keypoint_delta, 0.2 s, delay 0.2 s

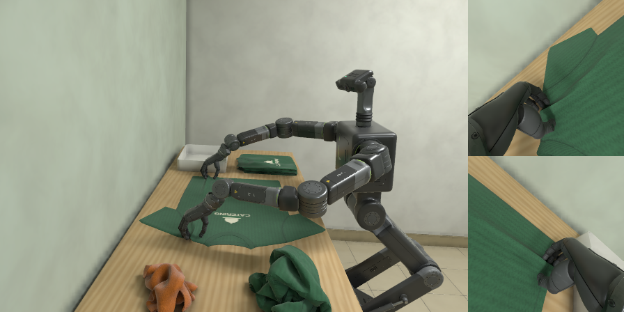R -95 662 1776, 0 100 0, -100 0 5, 32, tips 16 27 123, 21 74 125, 4 74 124, -12 73 122, -28 74 109. L -116 662 1162, 0 100 0, 100 0 -5, 33, tips 16 -24 123, 21 -72 125, 4 -73 125, -12 -71 122, -27 -73 109. Base. Camera 678, 1 29 96, 100 -5 0

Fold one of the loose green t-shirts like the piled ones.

R500501500507500500492500501t500492501i500501500m500501501r499502500l500502500 L500501500476499501525499499t501486498i500510499m500507499r500506500l500506500 B500500500
